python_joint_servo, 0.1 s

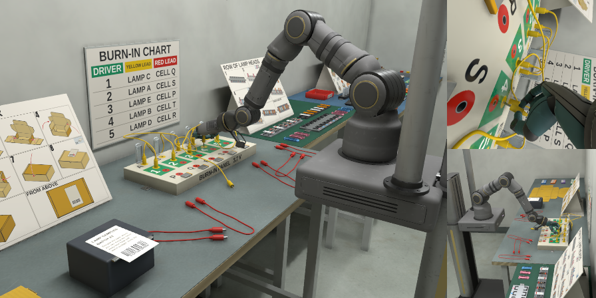R joints 15 52 6 103 -11 -39 -63, 629 -84 65, 60 -54 -58, 71 70 8, 1, tips 15 28 90, 16 46 92, 5 38 52. Torso joints 584. Base. Camera -182 1059 499, 51 -80 -32, -84 -54 2
arm.servo_j([0.253, 0.902, 0.105, 1.794, -0.194, -0.683, -1.094])
arm.gripper.move(0.001)
arm.move_thumb(0.015, 0.028, 0.090)
arm.move_index(0.016, 0.046, 0.092)
arm.move_middle(0.005, 0.038, 0.052)
torso.move(0.584)
base.move(0.000, 0.000, 0.000)

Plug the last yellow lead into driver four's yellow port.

arm.servo_j([0.252, 0.915, 0.104, 1.788, -0.194, -0.691, -1.095])
arm.gripper.move(0.000)
arm.move_thumb(0.016, 0.042, 0.083)
arm.move_index(0.018, 0.034, 0.084)
